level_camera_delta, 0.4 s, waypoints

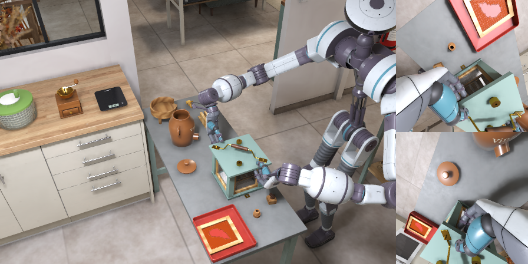R 98 1320 1417, 38 18 -91, -5 98 17, 30, tips 21 33 154, 33 83 155, 9 83 154. L 275 1320 1232, -37 16 91, -8 -99 15, 30, tips 21 -33 153, 34 -83 154, 9 -84 154. Base. Camera 1514, -1 66 75, 100 1 0

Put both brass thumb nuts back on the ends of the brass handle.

R495491511547499521501t500500500i500501500m500500500 L503490491450500482501t500501500i500500500m500499500 B500500500
